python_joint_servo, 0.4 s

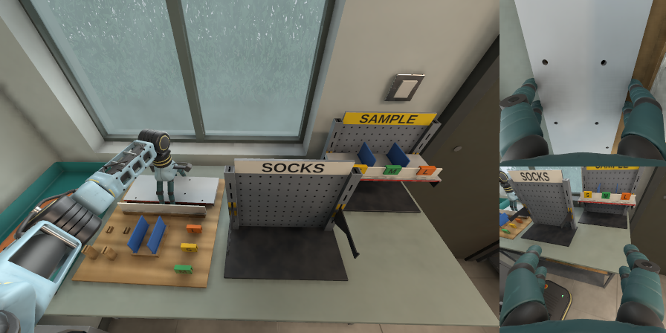R joints -44 1 96 138 -59 100 -140, 182 -401 267, 79 39 -48, 42 -90 -5, 112, tips 19 -66 131, 19 66 131, -19 66 131, -19 -66 131. L joints 50 39 -42 57 55 -89 14, 560 388 25, 0 0 -100, -99 -14 0, 112, tips 19 69 129, 19 -69 129, -19 -70 129, -19 69 129. Torso joints 808. Base. Head 11 44. Camera 132 16 613, 71 14 -69, 19 -98 0
right.servo_j([-0.766, 0.021, 1.682, 2.411, -1.034, 1.739, -2.447])
right.gripper.move(0.112)
right.move_thumb(0.019, -0.066, 0.131)
right.move_index(0.019, 0.066, 0.131)
right.move_middle(-0.019, 0.066, 0.131)
right.move_ring(-0.019, -0.066, 0.131)
left.servo_j([0.869, 0.684, -0.731, 1.003, 0.952, -1.550, 0.239])
left.gripper.move(0.112)
left.move_thumb(0.019, 0.069, 0.129)
left.move_index(0.019, -0.069, 0.129)
left.move_middle(-0.019, -0.070, 0.129)
left.move_ring(-0.019, 0.069, 0.129)
torso.move(0.808)
base.move(0.000, 0.000, 0.000)
head.move(0.191, 0.766)

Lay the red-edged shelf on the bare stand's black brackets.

left.servo_j([0.869, 0.684, -0.731, 1.002, 0.952, -1.550, 0.239])
left.gripper.move(0.104)
left.move_thumb(0.019, 0.052, 0.134)
left.move_index(0.019, -0.042, 0.136)
left.move_middle(-0.019, -0.043, 0.135)
left.move_ring(-0.019, 0.043, 0.135)
